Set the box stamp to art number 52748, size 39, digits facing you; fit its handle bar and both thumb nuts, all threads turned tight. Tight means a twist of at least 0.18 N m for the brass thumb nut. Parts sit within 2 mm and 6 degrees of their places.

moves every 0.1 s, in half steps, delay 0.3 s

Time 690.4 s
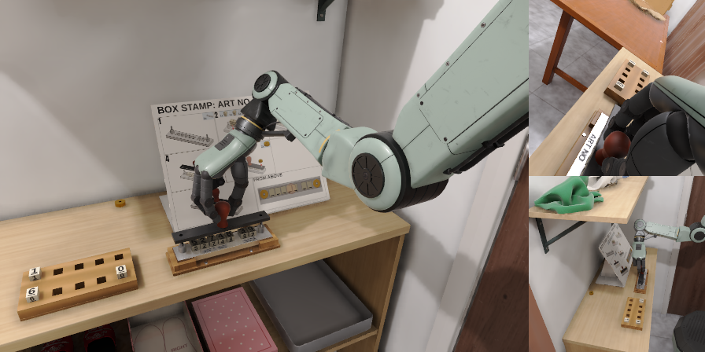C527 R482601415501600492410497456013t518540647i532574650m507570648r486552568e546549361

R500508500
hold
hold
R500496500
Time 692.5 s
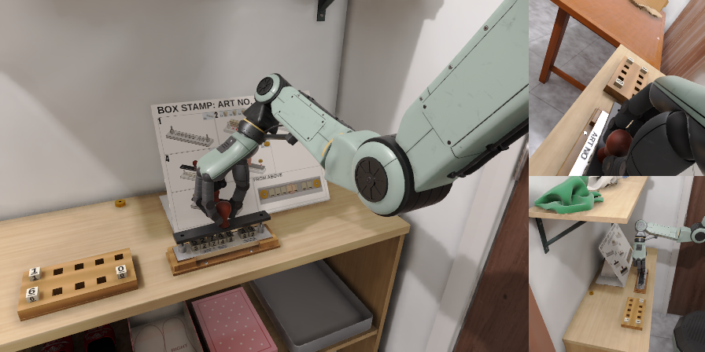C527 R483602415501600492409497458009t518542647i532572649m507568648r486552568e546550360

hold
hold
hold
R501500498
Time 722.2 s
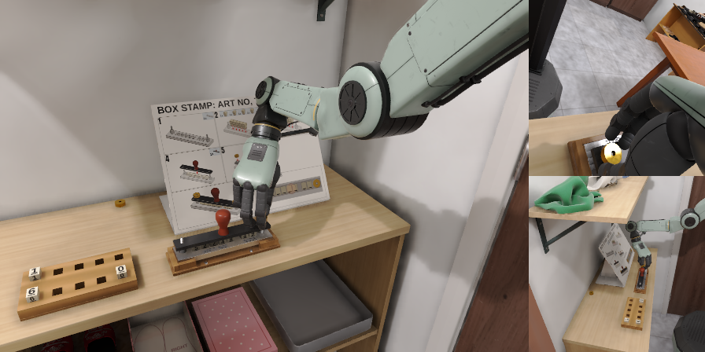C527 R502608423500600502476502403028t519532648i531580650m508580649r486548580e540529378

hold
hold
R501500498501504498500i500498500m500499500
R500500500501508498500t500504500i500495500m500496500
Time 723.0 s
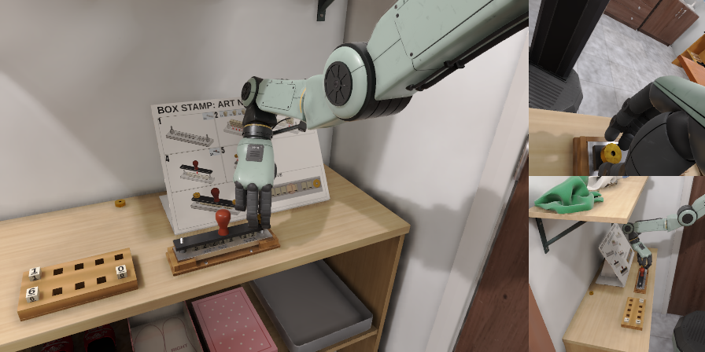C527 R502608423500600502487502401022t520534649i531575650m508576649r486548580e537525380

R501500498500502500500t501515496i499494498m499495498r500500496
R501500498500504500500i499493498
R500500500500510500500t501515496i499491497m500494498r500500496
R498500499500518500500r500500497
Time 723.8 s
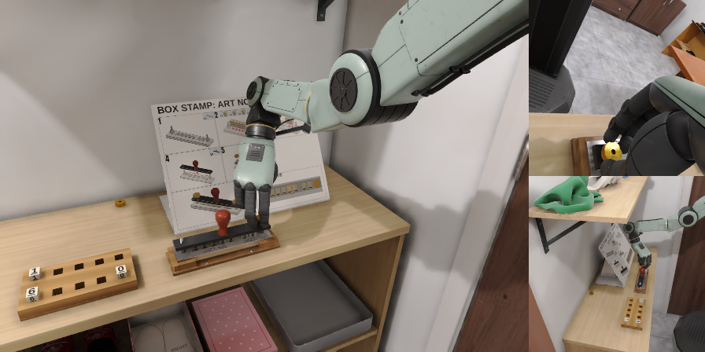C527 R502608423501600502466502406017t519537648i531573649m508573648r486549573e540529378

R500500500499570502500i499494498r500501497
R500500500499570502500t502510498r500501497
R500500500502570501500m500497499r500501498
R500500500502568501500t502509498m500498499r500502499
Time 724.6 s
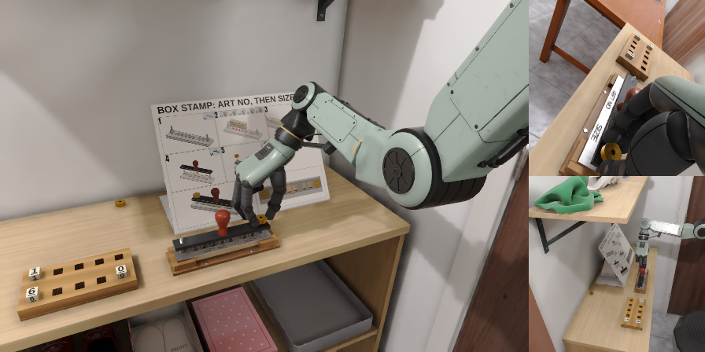C527 R502608424502600500402502482018t519537648i531574650m508573649r486552568e556549355

R500500500502570501500
R500500500502568501500t502507499
R500502500503566499500t502508498
R502500501501564498500t502507498
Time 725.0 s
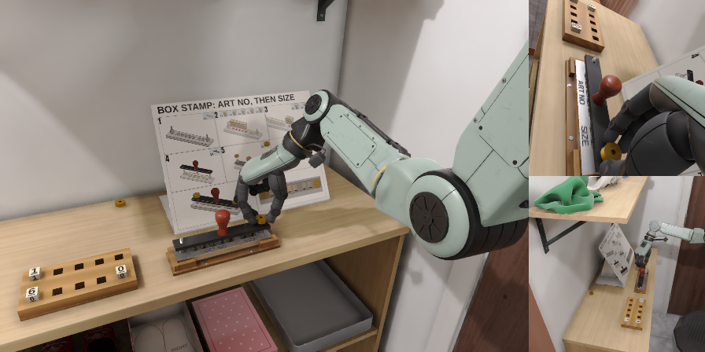C527 R502608424502600498404502529019t519536649i531574650m508574649r486552568e560555340

R502500501501560498500
R500502500503558499500t502506499
R500500500503558499500
R502500501501556498500t502508498i499495498
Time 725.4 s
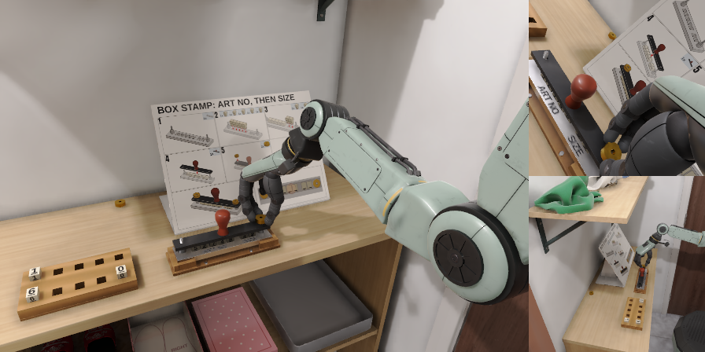C527 R503608423501600497429503570018t519537648i531574650m508574649r486552568e562558329

R502500501501556498500
R500502500500556500500t501507498i499495499
R500500500500558500500
R500500500500560500500t501508498i499494499m500497499
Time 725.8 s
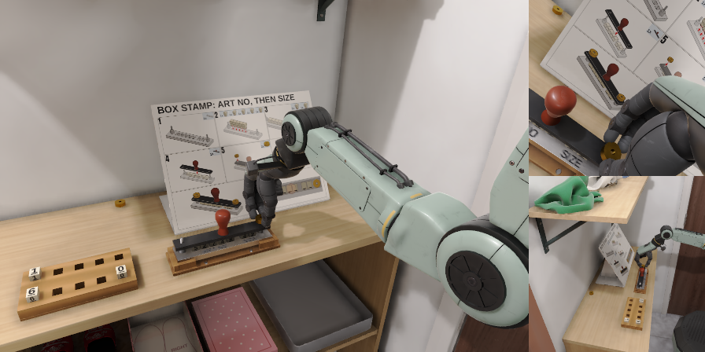C527 R503608424501600498466502594018t520537648i531574650m508574649r486552568e562558325

R500502500499562497500
R502500501499564497500m500498499
R502500501498566499500t502507498i499495498
R500502500498568499500m500499500
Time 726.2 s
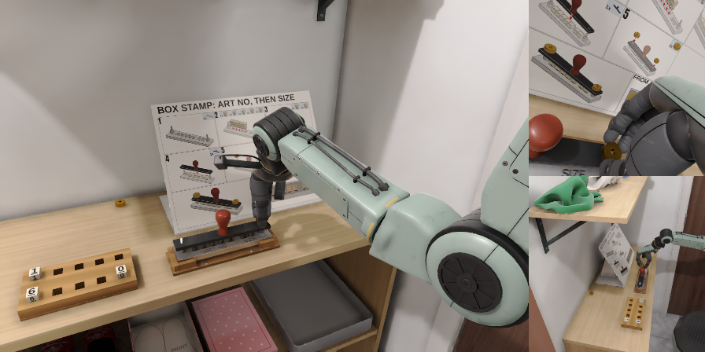C527 R503609423499600498517502599018t519537648i531574650m508573649r486552568e558558327

R500502500498568499500
R500500500498570499500t502508498
R500500500498570499500t502510498i499495499m500498500
R500502500498564499500m500498499
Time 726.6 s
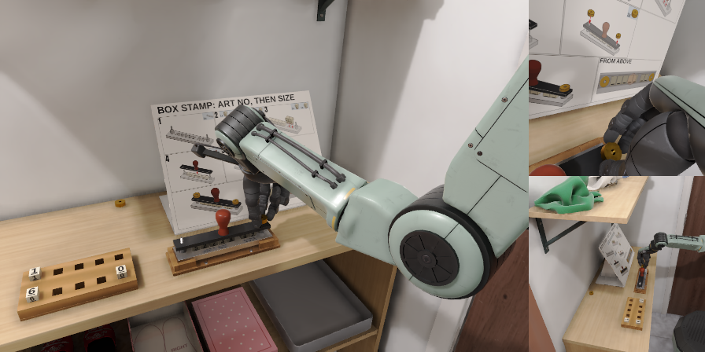C527 R503609423498600499564502577018t520536648i531573650m508573649r486552568e549554334

R500500500498552499500
R502500501498536499500t502509498
R502500501497518501500t502508498
Rt502507498i499496499m500499500
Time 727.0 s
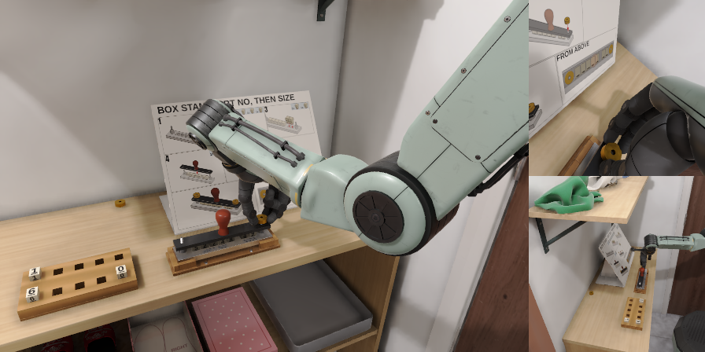C527 R503608423498600500591502542018t519536648i531574650m508573649r486552568e539549344

Ri499497499
hold
R501502498500498500500t501504499i499498499m500500499
R501502498500494500500t500501500i500499500m500500499
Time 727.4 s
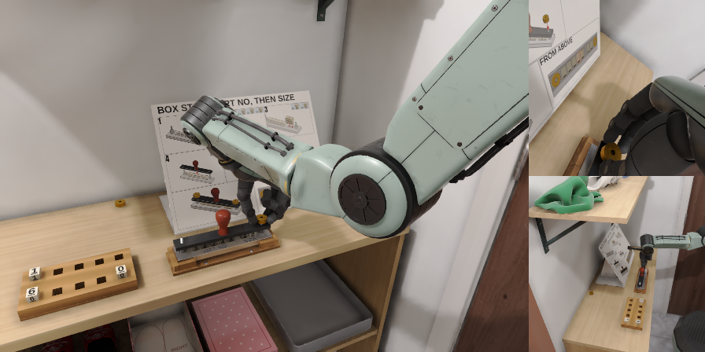C527 R503608423498600499592502538019t519536648i531573650m508573649r486552568e537547346

R502500501500490500500t500499500i501500500m500501500
R502500501500486500500i500501500
R500500500500478500500t500499500m500501501
R500500500500464500500t500499500i500502500m500502500
R500500500500452500500t500497500i500504500m500504500
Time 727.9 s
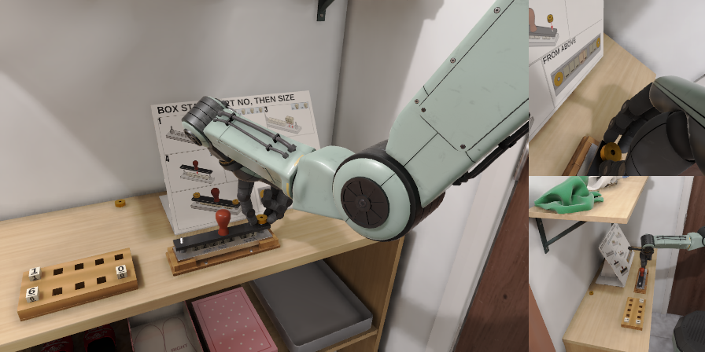C527 R503609423498600499589502545021t519534649i531574650m508574649r486552568e538549344

R501500498500440500500
R503500499500432500500i500504500m500503500r500499502
R502500501502430501500t500501500m500502501r500497507
R499500502502430501500t500501500m500502501r500497508
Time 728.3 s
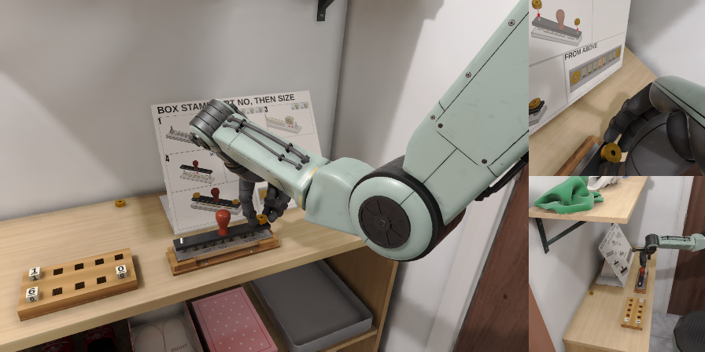C527 R503609423499600498568502573027t519532649i531578650m508577649r486552568e545553337

R498500499502432501500r500498508
R500500500501434503500r500499505
R500500500501436503500r500500504
R500500500501438503500r500500502
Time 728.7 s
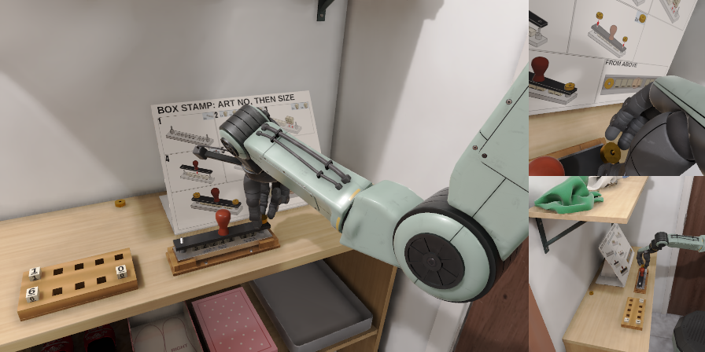C527 R503609423501600498522502598029t519532649i531580650m508579650r486549576e556557329

R500500500501440503500
R499498502502444501500
R499500502500444500500
R500500500499444502500
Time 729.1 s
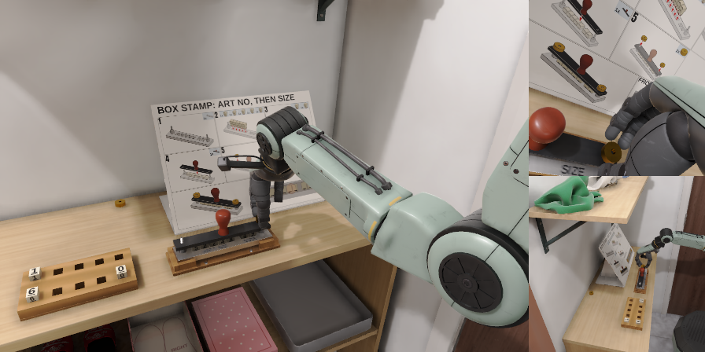C527 R503609423501600498480503598029t519532649i531580650m508580650r486549579e562558325

R500500500499444502500
R499500502499442502500
R499500502499440502500
R498500499500438500500
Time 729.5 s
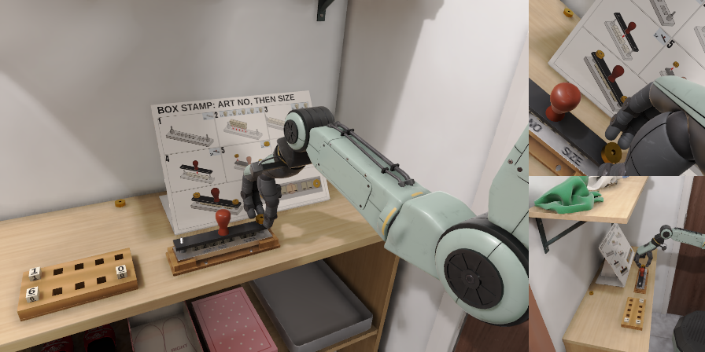C527 R503609423502600498436502577029t519532649i531580650m508580650r486549579e563558327

R498500499500436500500
R500500500497434501500
R500500500497432501500
R499500502498430499500
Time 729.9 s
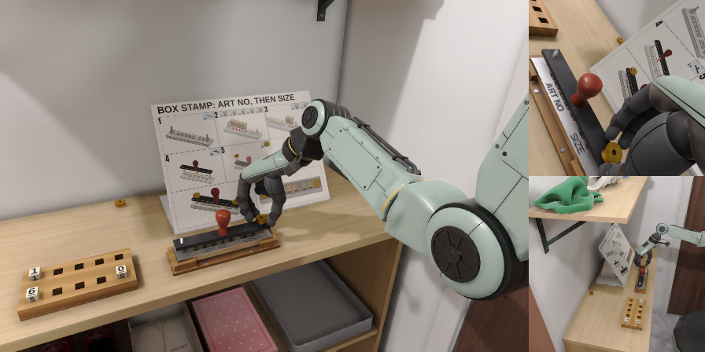C527 R502609423502600500408502539029t519532649i531580650m508580650r486549579e561556336

R500500500498430499500
R500498500498430499500
R500498500498430499500
R500500500498430499500
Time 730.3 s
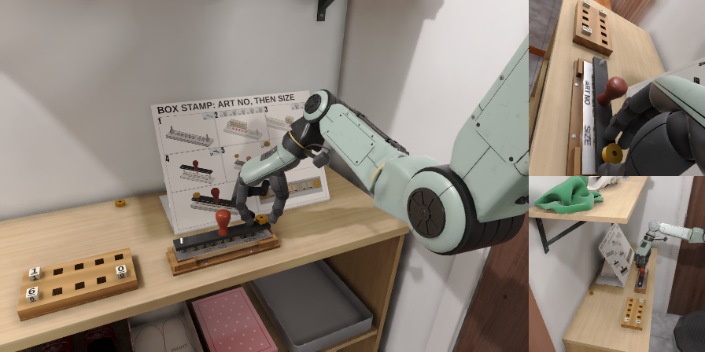C527 R502609423502600501400502493029t519532649i531580650m508580650r486549579e558551351

R500500500498430499500
R498498499498430499500
R498498499498430499500
R501498498499430497500
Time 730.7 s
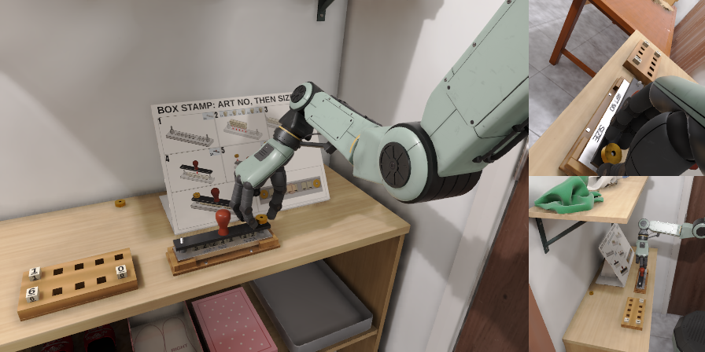C527 R502609423501600502418502443029t519532649i531580650m508580650r486549579e551542365

R501498498501430498500
R500498500501436498500
R500500500499450497500
R500500500499468497500
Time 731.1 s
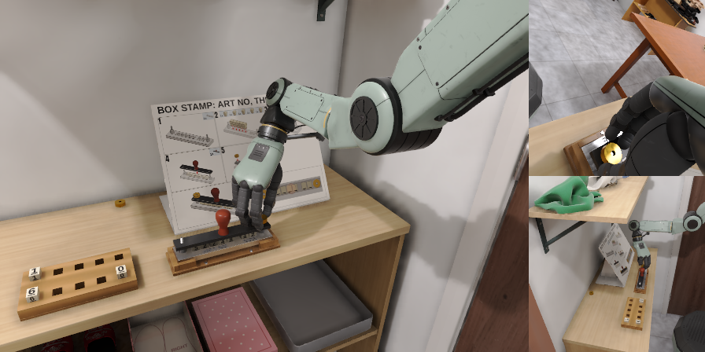C527 R502609423500600502459502409029t519532649i531580650m508580650r486549579e542531376

hold
R501498498500496500500
hold
hold
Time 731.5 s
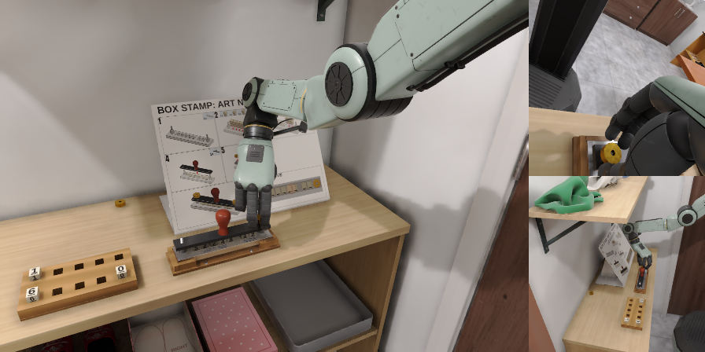C527 R502609423500600502490502401029t519532649i531580650m508580650r486549579e537525380

R499500502501506498500t500503500i500496500m500497500
R499500502501508498500t500505500i500495500m500495500
R500500500500506500500i500495500
Rt500501500i499499500m499500500
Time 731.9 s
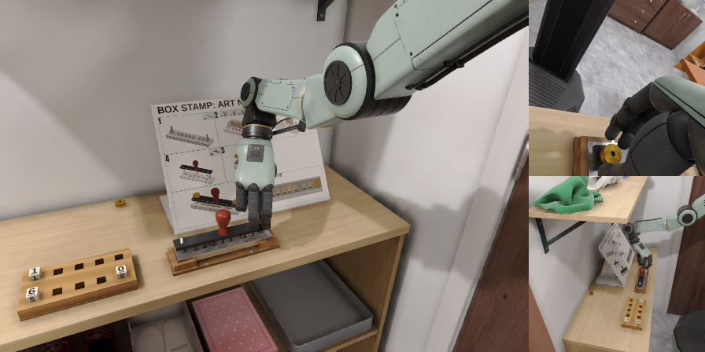C527 R502609423500600502489502401028t519533649i531579650m508579650r486549579e537525380

Rt500505498i499498499m500499499r500500499
R501502498500502500500t501509497i499497498m500498498r500500496
Rt501506498i500498499m500498499
R500500500500504500500t501506499r500500496
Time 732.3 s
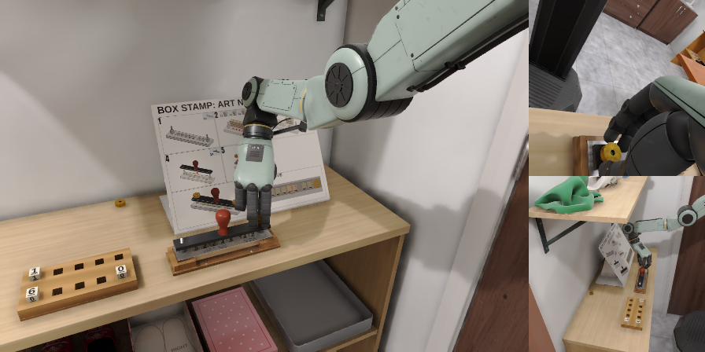C527 R502609423500600502487502401022t519535649i530575650m508576650r486549579e537526380

R500498500500510500500t501510498i499496499m500498499r500500497
R501498498500518500500t501512497i499494499m500496499r500500497
R499500497500534500500t502513496i499493498r500501497
R498500499500548500500t503514496m500496499r500501497
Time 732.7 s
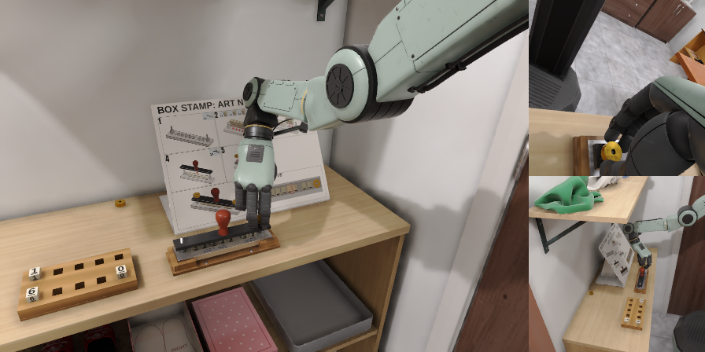C527 R502609423500600502484502401019t519536648i531575649m508574649r486549575e538527379

R500500500499560502500t503515496i499493498r500501497
R501500498499568502500t503517495i498491497m500494498r500501497
R501500498500570500500r500501497
R500500500502570501500t504516496i499491498m500495498r500501498
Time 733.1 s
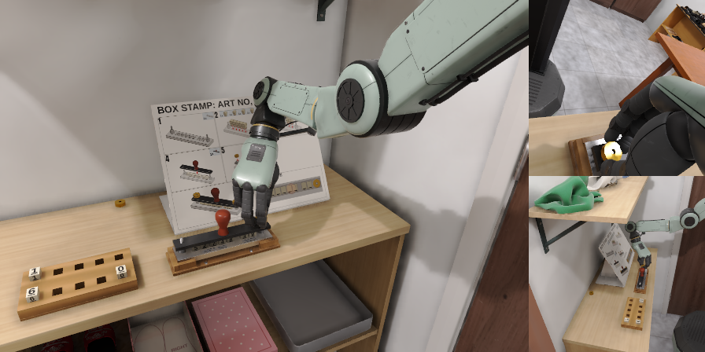C527 R502609423501600502456502410017t518538648i531575649m508573648r486550571e545534374

R500500500502570501500t504514496r500501499
R500500500501570503500i499492498m499496499
R500500500499570502500t503512497i498493498m499497499
R500500500500570500500t503511497i498494498m500498499
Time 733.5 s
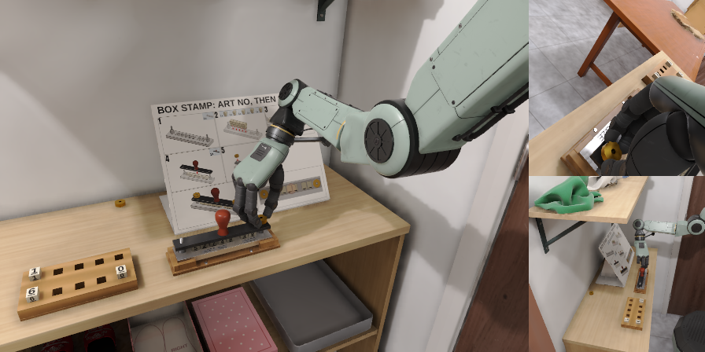C527 R502609424502600501417503445017t518538648i531575650m508572648r486551568e553544362

R498500499502570501500t503509498i499495498
R500500500502572501500m500499499
R500500500502572501500t503509498m500499500
R500500500503570499500
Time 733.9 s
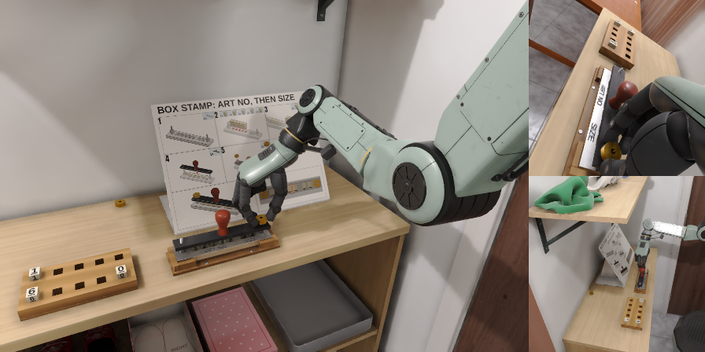C527 R502609424502600499400502501017t519537648i530575650m508572648r486551568e559552347

R500500500503566499500t503510498i499494499m500498500
R500500500502564501500
R500500500502562501500
R499500502501560498500t502508498
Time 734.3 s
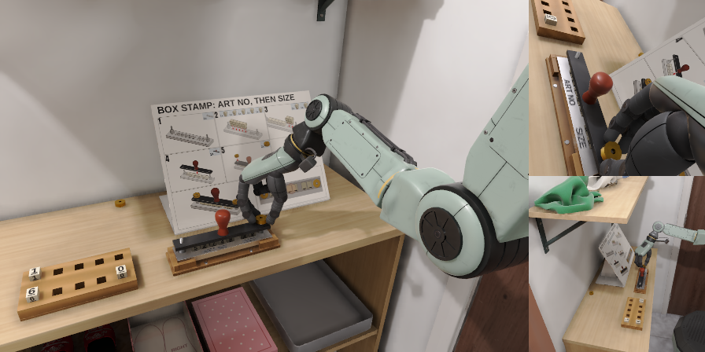C527 R503609424502600498411503546018t519537648i531575649m508573649r486551568e562557334

R499500502501560498500t502507498i499496498m500499499
R499500502503558499500t502506499i499496499
R500500500503556499500t502505499i499497499m500501500
R500500500500556500500t502507498i499495499m500499500
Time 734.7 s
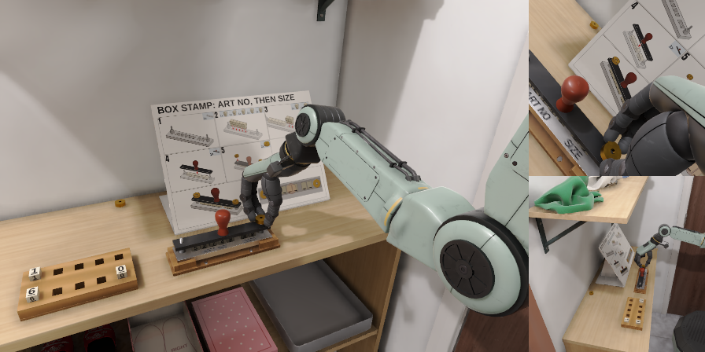C527 R503609423501600497442503581018t519537648i531575650m508572649r486551568e562558326

R502500501500558500500
R502502501501560498500t502508498i499494498m500497499
R500500500501560498500
R500500500498562499500t502509498
